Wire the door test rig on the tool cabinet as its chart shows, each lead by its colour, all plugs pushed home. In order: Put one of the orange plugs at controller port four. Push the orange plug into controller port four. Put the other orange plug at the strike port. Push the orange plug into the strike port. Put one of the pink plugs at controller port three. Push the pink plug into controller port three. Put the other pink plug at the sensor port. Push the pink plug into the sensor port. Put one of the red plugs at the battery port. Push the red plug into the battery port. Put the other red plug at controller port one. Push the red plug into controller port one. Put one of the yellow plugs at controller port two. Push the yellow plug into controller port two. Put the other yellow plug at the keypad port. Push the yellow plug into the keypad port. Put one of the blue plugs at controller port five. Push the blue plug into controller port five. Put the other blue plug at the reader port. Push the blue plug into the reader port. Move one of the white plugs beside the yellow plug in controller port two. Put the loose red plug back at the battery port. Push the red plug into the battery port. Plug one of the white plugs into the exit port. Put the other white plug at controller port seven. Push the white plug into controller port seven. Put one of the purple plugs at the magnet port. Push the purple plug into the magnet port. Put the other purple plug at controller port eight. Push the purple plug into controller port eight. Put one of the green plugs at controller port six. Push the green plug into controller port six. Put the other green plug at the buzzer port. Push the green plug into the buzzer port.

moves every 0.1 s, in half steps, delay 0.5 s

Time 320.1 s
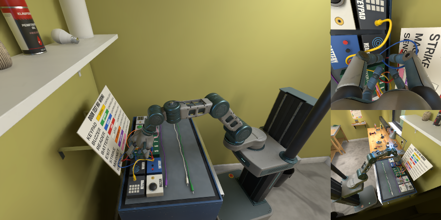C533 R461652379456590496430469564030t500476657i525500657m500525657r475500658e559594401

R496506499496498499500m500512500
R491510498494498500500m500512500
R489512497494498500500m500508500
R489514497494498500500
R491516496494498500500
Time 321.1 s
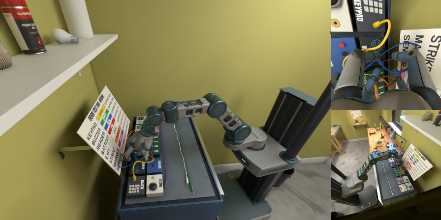C533 R459655378457590491429473565051t500467657i533500657m500537657r467500658e557595404

R503508495m500498500
R506502492m500498500
R509502487m500498500
R512502484r499500500
R512502484m500499500
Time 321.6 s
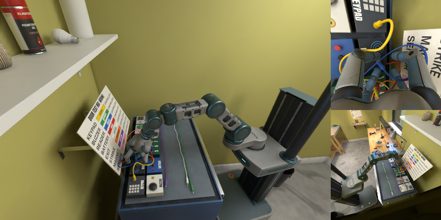C533 R458660378457589489429473565050t500467657i534500657m500536658r467500658e556596404

R510502485
R510500485r498500500
R507500488
R505500495
R501498502
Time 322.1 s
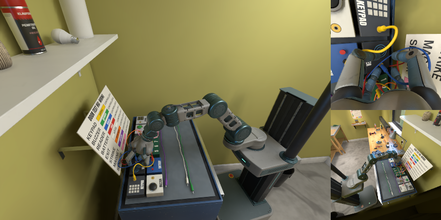C533 R460661375456589489429473565048t500467657i534500657m500533658r467500657e557595403

R498494507
R495490512r499500501
R494486516
R495488518504502501500
R495492520508502500500r501500500
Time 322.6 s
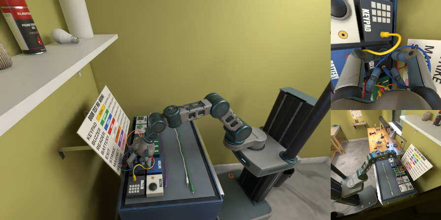C533 R462661373457589489429473565048t500467657i534500657m500533658r467500657e559594402

R499496517508502500500
R500496515506502500500
R500496508504502501500
hold
hold
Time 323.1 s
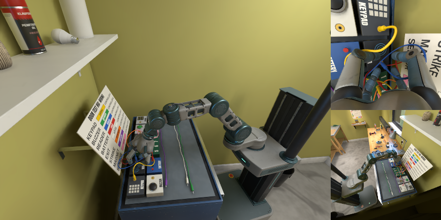C533 R461658377456590491429472565047t500467657i534500657m500533658r465500658e559594403

hold
R501500502
hold
hold
hold
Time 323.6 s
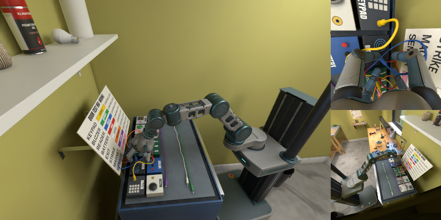C533 R461657379456590496430469564047t500467657i534500657m500533658r466500658e559594402

R496502499496498499500
R493504496494498500500
R491508496492498500500
R492512492491498498500
R492514494494498500500m500501500
R495514495
R501508496
R506504492
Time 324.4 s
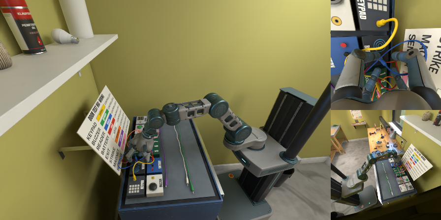C533 R460658379457590493430471565047t500467657i534500657m500533658r466500658e558594403

R509502487
R512502482r499500500
R513502480
R511502478
R506500476
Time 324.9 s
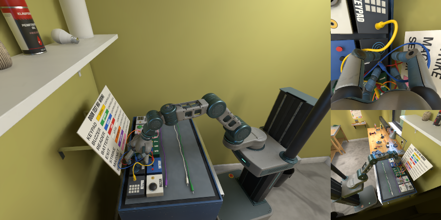C533 R459661377457589489429473565047t500467657i534500657m500533657r467500658e556595404

R501500475r498500501
R497502476
R496502478
R494502479
R490502478r498500500
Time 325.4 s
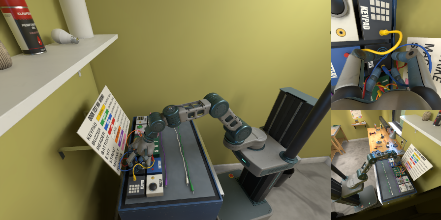C533 R462661373457589489429473565048t500467657i534500657m500534658r468500657e558594402

R491500484
R495500489
R499496498
R504492505t500499500
R506488515r501500501
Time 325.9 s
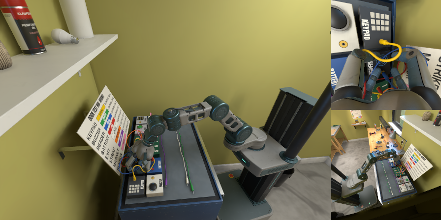C533 R462661368457590489429474565048t500467657i534500657m500534658r467500657e557596398

R508486523
R508488527
R504492530r501500500
R501496533t500501500
R497496532
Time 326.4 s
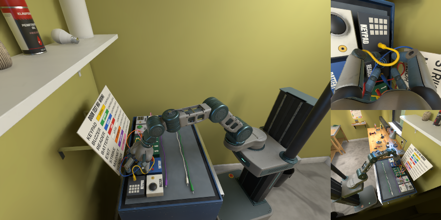C533 R461660366457590489428474565048t500467657i534500657m500534658r465500657e557597398

R494498531504502499500
R494500524506502500500
R497502518508502500500
R497502513508502500500
R498500507506502500500
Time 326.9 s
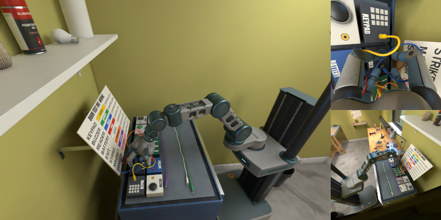C533 R462657373456589489429473565049t500466657i534500657m500534658r466500658e559593402

hold
hold
hold
Rt500505500i495500500m500495500r507500499
R500502500
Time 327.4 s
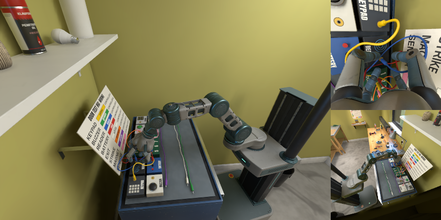C533 R461657379457590494430470564048t500467657i534500657m500534658r466500658e559594402

R500506500t500505500m500495500
R500508500t500505500i495500500m500495500r505500500
R500506500t500505500i495500500m500495500r504500500
R500506500t500505500m500495500r504500500
R500506500t500505500i495500500m500495500r505500500
Rt500505500i495500500m500495500
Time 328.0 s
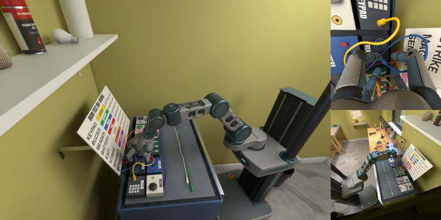C533 R461657379456590495430469564041t500470657i531500657m500530658r470500657e559594402

Rt500505500i495500500m500495500r505500500
Rt500505500i495500500m500495500r505500500
Rt500505500i495500500m500495500r505500500
Rt500505500i495500500m500495500r505500500
Rt500505500i495500500m500495500r505500500
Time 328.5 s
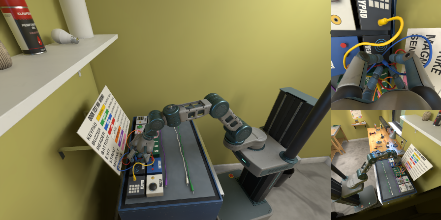C533 R461659379456590496430469564027t500478657i524500657m500524657r477500657e558594402

Rt500505500i495500500m500495500r505500500
Rt500500499i495500500m500499500r505500500
Rt500506497i492500496m500491496r508500496
R500502500t500518490i475500485m500474484r524500485
R500506500t500528482i462500470m500461470r537500470
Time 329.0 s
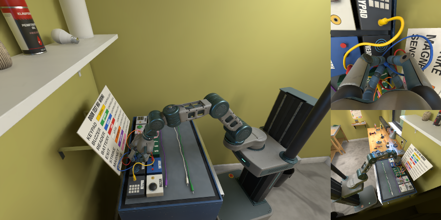C533 R461659379456590495430469564012t500485658i517500657m500516658r484500657e558594402

R498510501t500530479i459500465m500458464r541500465
R496514501m500458465r540500466
R496518501t500528480i460500466r539500467
R496520499
R496524499
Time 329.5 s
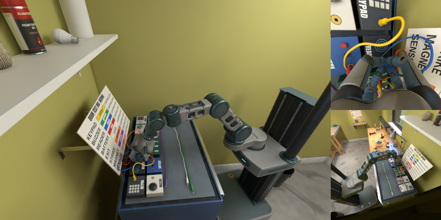C533 R461660379456590495430469564006t500489657i513500657m500513658r488500657e558594402

R494528500
R494530500
R496528499
R494532500
R496504499
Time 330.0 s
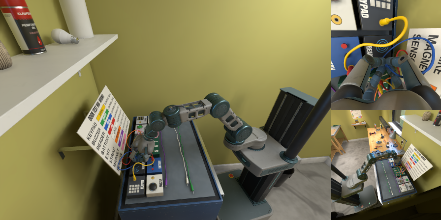C533 R461660379456590495430469564004t500490656i512500657m500513657r489500656e559594402

hold
hold
hold
hold
hold
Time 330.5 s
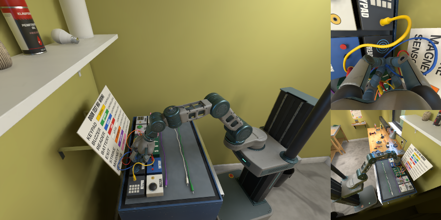C533 R461662379455589495430469564004t500490656i512500657m500513657r489500656e558594402

R498502501500500500500
hold
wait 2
R500500500500500500500
hold
hold
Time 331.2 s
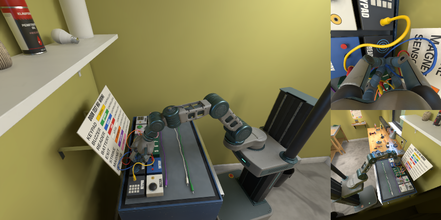C533 R461661379457590496430470564004t500490656i512500657m500513657r489500656e558594402

hold
Rm500459466
Rt500523484i465500473m500464472r534500474
Rt500509494i483500488m500482488r516500489
Rt500494500i502500498m500502498r497500499
Rt500491501i507500500m500507500r492500501
Rt500490502i508500501m500507501r491500502
Ri507500502m500507501r491500502
Rt500498501i503500501m500503501r497500501
Ri500500501m500501500
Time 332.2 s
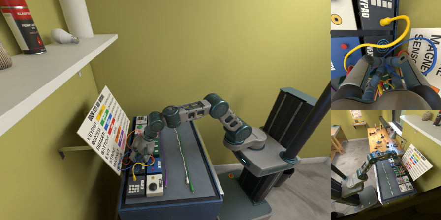C533 R461661379457590496430470564005t500489656i513500657m500513657r488500656e558594402

Ri499500500m500499500
Rr501500500
hold
R498498501501500502500
R504486501
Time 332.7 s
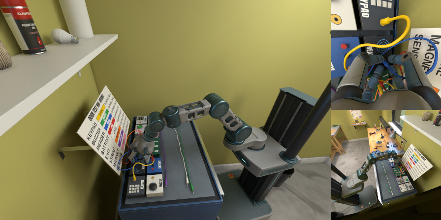C533 R461661379457590496430470564022t500480658i520500658m500521657r480500658e558594402

R515468502
R535454500497504497500
R554448499492512494500
R576452497485524490500
R598460495479536483500
R611470490475548478500
R617480480473558477500
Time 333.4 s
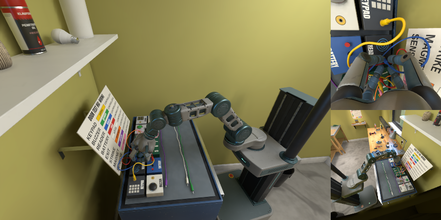C533 R464657379456590496430469565021t500480658i520500658m500520657r480500658e560593402

R614494468471570477500
R608506457473580477500
R606514447473586477500
R606514441475592478500
R603524444482590474500m500497499
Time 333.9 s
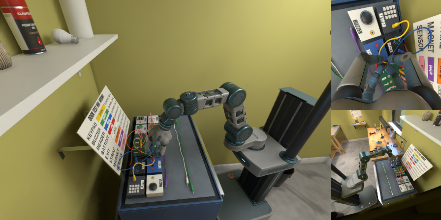C533 R487646378466594492451490587021t500480658i520500658m500520657r480500658e576582406

R593532447489586470500
R576542454499572467500
R557546465508552469500
R533540478510530476500
R516528489506514486500
